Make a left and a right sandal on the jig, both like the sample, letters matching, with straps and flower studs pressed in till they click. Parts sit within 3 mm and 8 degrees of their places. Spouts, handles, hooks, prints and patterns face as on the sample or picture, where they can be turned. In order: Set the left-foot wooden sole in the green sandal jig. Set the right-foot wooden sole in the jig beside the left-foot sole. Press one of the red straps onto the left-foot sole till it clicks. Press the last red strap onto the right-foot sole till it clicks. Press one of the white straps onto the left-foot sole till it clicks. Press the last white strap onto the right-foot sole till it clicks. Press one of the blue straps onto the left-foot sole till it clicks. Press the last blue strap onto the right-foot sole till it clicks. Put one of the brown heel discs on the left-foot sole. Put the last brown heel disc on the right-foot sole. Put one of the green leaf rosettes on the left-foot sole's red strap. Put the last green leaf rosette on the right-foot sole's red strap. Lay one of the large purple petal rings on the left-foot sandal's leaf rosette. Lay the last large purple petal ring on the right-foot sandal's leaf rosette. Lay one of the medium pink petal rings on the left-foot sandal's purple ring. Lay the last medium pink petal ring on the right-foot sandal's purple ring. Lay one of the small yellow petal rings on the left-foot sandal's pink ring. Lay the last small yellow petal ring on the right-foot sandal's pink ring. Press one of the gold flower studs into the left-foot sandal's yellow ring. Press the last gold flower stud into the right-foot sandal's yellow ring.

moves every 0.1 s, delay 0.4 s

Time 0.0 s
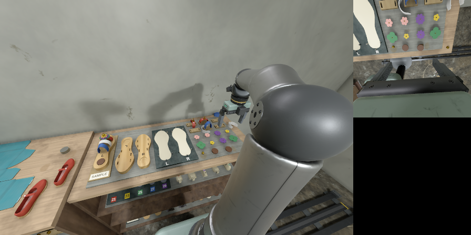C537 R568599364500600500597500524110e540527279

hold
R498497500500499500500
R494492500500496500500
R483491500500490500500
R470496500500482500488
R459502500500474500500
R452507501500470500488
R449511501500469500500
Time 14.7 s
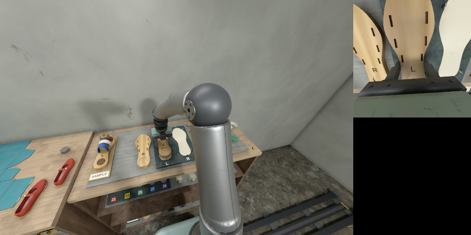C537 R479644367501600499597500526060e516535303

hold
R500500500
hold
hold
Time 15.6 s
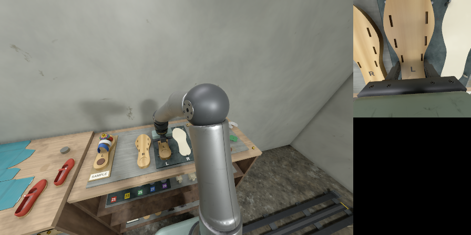C537 R479649367500600501597500526060e516536305

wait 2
R500494500
R499487500
R494479498
R487475495
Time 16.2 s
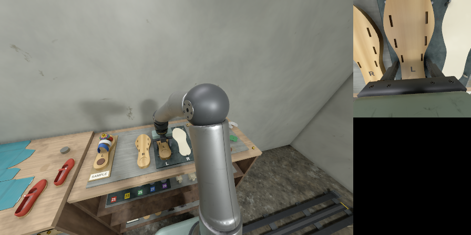C537 R479649367500600501597500526076e516536305

R477479491
R469488488500501500500
R461498485
R458506484
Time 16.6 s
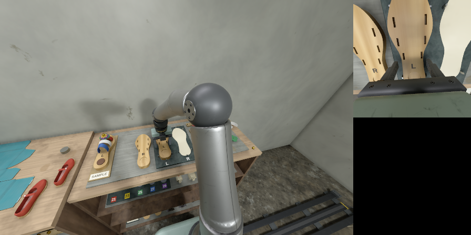C537 R478644367500600501597500526076e516534302

R461513485499500500500
R468515488499500500503
R480515492e491507510
R490513496
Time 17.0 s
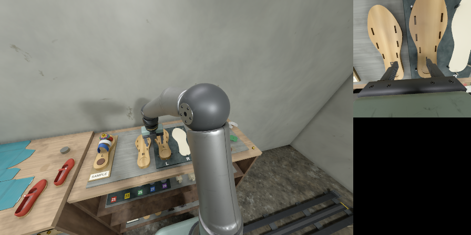C537 R465638362500600501597500525076e513534299

R497508499
hold
hold
hold
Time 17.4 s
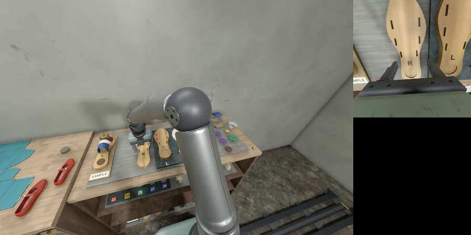C537 R452644357500600500597500525079e506537303

hold
R501504501
R501509501
R500512500
R500513499
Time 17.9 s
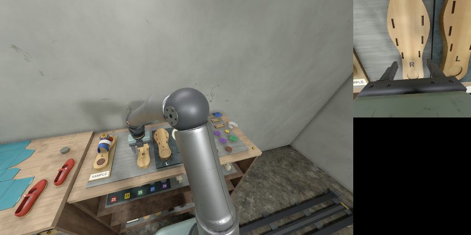C537 R451646356500600500597500525079e506538304

R500511500
R500508501
hold
hold
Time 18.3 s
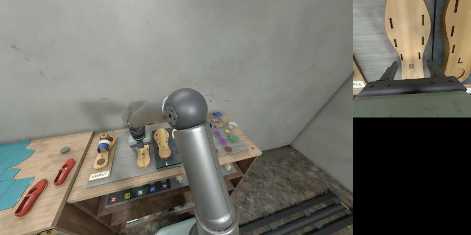C537 R451649357500600500597500525079e505539305

R500500500500500500467
hold
hold
hold
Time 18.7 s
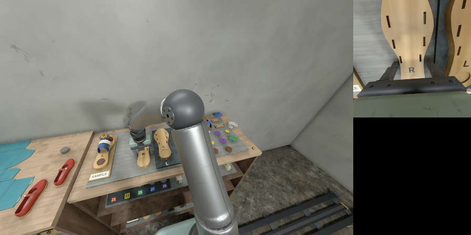C537 R451653357500600500597500525079e504540307

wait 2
R500493500
R500486500
R501478500
R504474502
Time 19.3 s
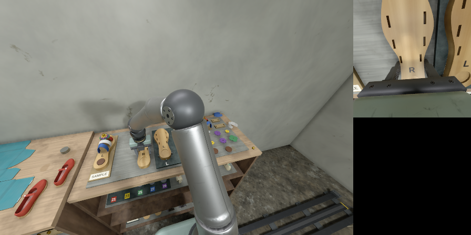C537 R451652357500600500597500525061e504540307

R515477505
R527483508
R538489512
R545493514
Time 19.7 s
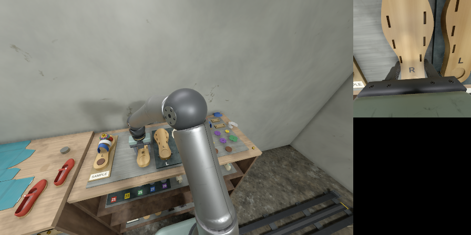C537 R451647357500600500597500525061e505538304

R549496516
R549498516
R548499516
R548499515
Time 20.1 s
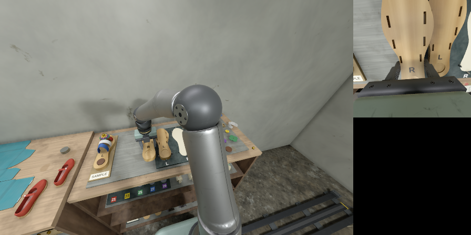C537 R462639360500600500597500525061e512535300

R549500515
R548502515
R543506514
R535511512
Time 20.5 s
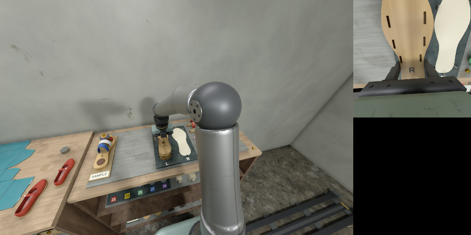C537 R483638367500600500597500525061e520533299

R522514507
R510513503
R503508501
hold
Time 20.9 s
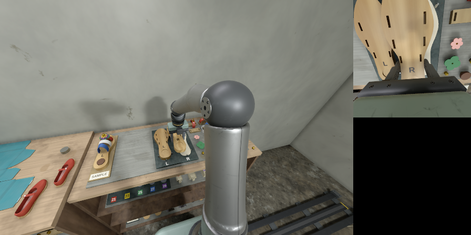C537 R504639373500600500597500525061e525533300

hold
R499499500
hold
hold
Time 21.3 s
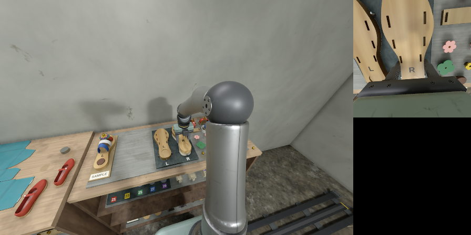C537 R510645375500600500597500525061e527534303

hold
R500502500
R500505500501501500500
R500507500
R500507499
R500508500
R500507500
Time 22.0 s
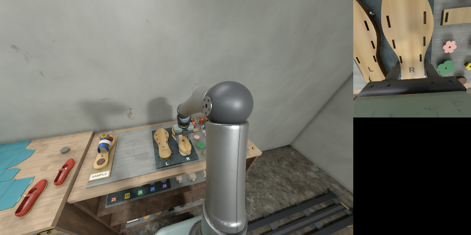C537 R510645376500600500597500525061e527534304

R500504500
hold
hold
R500500500500500500515
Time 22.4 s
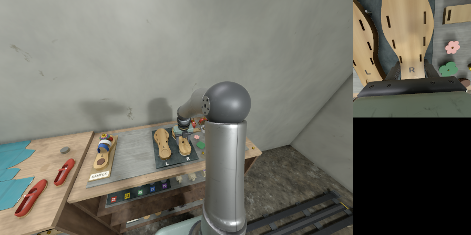C537 R510648375500600501597500524061e527535305

hold
hold
hold
hold
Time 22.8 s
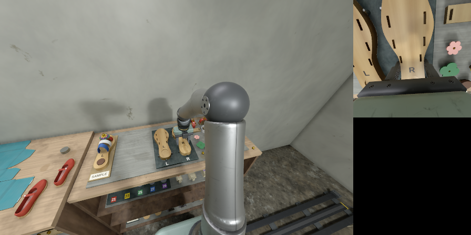C537 R510649375500600500597500524061e527535306

hold
R500496500
R500491500
R500484500
R500481500
R500483500
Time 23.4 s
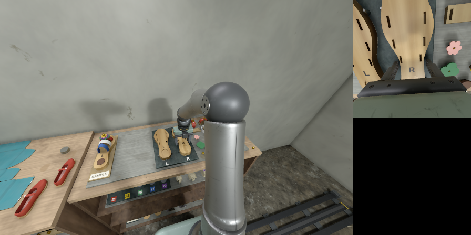C537 R510649375500600500597500524076e527535306

R500488500
R500494500
hold
hold
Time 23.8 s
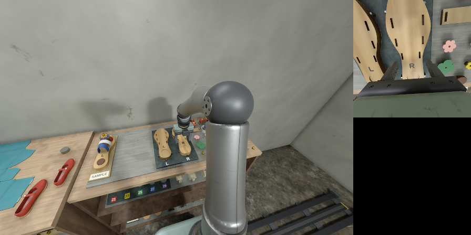C537 R510643375500600500597500524076e527534302

hold
B500499500
B500493500
B500481500
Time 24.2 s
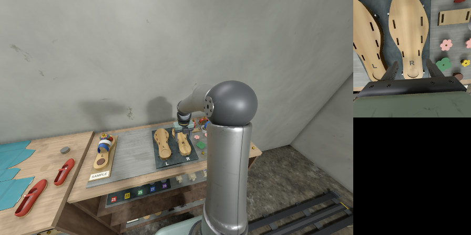C537 R510640375500600500597500524076e527533301

B500466500
B501454499
B501446499
B500441500
B500440500
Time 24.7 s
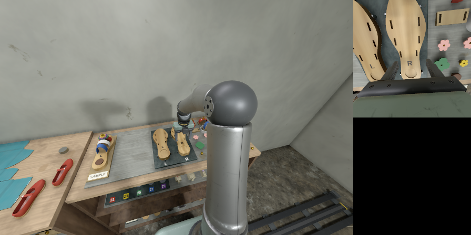C537 R510640375500600500597500524076e528533301

B501442500
B501448499
B500457499
B500469500
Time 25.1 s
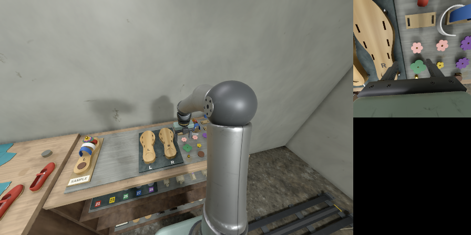C537 R510640375500600500597500524076e527533301

B500482500
hold
hold
hold
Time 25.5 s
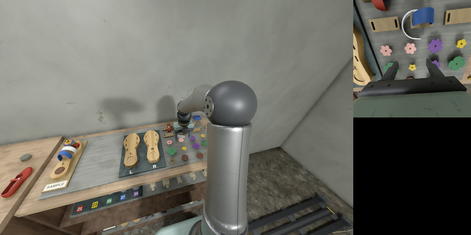C537 R510640375500600500597500524076e527533301

hold
hold
hold
R500492501
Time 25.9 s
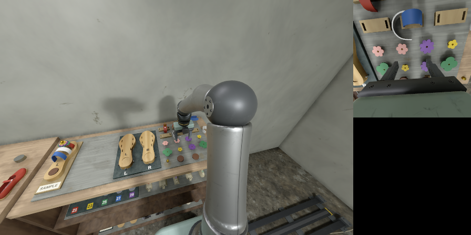C537 R510640375500600500597500524076e527533301

R499484504
R497477515
R495476528500500500503
R493483541
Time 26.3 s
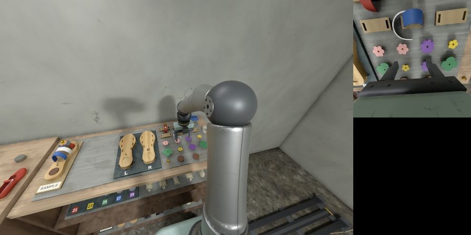C537 R510640375500600500597500524076e527533301

R491491549500499500506
R490498553
R490501553500500500509
R491505551500500500500
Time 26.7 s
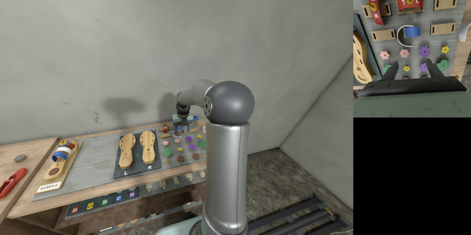C537 R508630384500600500597500524076e527534302

R492509545
R494512530
R497513516
R499507506
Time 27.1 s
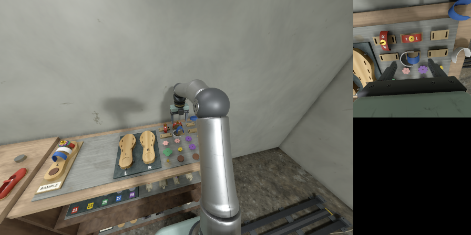C537 R504629407500600499597500525085e524545320

hold
R500500500
hold
hold
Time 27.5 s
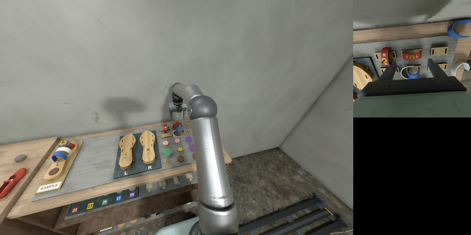C537 R502634419500600499597500525085e522557332

hold
R500505500
R500513500
R500521500
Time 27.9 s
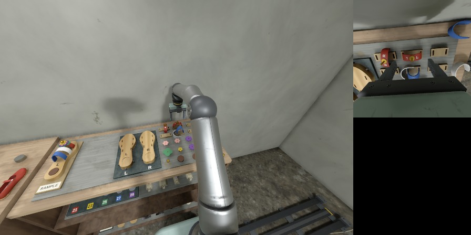C537 R502634419500600500597500525085e522557333

R500525500
R500526500
R500522500
R499516500
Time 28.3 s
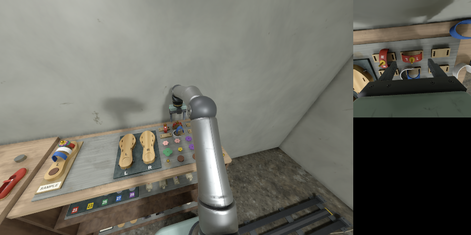C537 R502638419500600500597500525085e522557333

R499511500
R500506500
hold
hold
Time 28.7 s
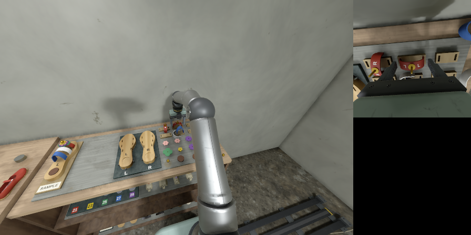C537 R502648419500600500597500525085e521560335

R500499500500500500468
hold
hold
hold
